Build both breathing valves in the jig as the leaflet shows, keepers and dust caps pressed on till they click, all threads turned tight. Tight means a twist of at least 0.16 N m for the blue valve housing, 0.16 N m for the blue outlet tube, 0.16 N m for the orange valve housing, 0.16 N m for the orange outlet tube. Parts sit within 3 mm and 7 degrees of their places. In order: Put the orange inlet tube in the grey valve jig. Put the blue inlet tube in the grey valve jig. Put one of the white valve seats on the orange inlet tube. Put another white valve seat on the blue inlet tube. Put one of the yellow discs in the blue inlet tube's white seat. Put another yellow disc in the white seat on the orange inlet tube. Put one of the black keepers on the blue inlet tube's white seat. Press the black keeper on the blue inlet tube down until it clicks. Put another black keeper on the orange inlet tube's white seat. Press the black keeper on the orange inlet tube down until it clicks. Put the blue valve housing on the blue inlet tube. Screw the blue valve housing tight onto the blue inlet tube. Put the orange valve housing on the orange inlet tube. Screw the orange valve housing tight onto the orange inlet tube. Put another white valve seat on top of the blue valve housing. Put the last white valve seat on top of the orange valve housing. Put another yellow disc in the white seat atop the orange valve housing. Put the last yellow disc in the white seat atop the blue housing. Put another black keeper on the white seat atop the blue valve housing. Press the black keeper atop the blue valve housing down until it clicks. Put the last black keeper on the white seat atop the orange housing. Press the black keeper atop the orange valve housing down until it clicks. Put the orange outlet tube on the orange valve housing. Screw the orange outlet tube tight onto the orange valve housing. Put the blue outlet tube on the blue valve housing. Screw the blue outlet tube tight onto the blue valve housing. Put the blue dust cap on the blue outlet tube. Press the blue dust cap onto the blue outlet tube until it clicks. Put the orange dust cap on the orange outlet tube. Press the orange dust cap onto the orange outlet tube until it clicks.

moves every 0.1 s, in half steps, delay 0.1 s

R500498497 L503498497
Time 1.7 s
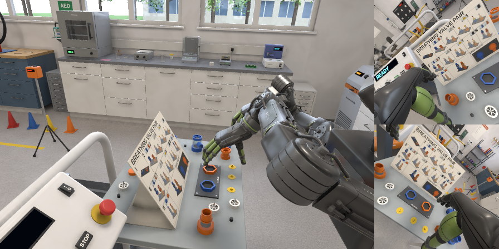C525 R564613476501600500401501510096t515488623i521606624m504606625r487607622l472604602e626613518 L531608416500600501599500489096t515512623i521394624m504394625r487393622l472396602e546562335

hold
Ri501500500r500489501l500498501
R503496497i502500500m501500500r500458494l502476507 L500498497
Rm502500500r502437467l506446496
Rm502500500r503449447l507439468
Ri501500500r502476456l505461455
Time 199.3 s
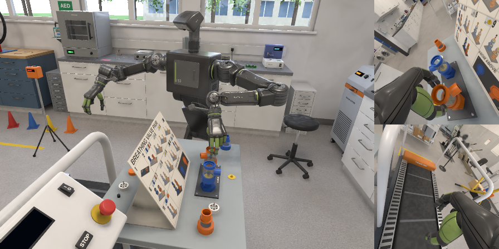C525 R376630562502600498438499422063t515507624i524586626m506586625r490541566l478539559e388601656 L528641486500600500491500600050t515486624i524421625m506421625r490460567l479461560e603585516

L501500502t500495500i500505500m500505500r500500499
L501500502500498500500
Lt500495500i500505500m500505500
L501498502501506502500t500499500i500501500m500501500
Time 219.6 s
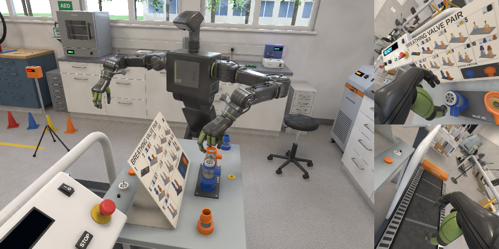C525 R387623571500600500465500406063t515507624i524586626m506586625r490541566l478539559e389585669 L523622457500600500593500536052t515487624i524420626m506420625r490460566l478460559e602576514

hold
hold
hold
hold
hold
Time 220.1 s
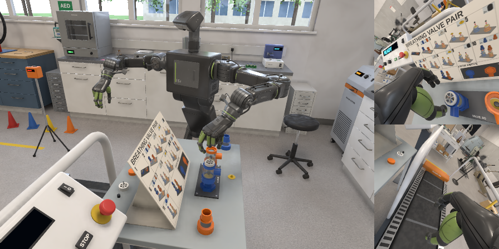C525 R387623571500600500466500406063t515507624i524586626m506586625r490541566l478539559e389585669 L523622457500600500593500536052t515487624i524420626m506420625r490460566l478460559e602576514

R499500506
hold
hold
L503496503
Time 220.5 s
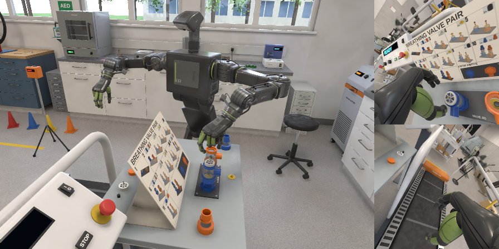C525 R387623571500600500465500406063t515507624i524586626m506586625r490541566l478539559e390587669 L523621457500600500593500536052t515487624i524420626m506420625r490460566l478460559e602576514

hold
R501498502 L501498502
B500500506
B500500516
B500500529
B500500540
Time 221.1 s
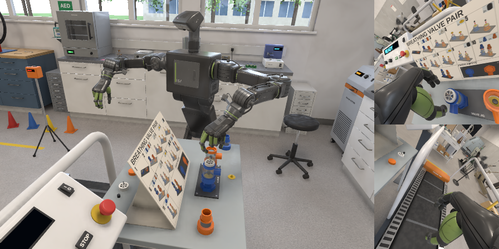C525 R388623567500600500468500405063t515507624i524586626m506586625r490541566l478539559e387587664 L528622457500600500592500539052t515487624i524420626m506420625r490460566l478460559e606576519

B500500549
B501500558
B501500565
B500500571
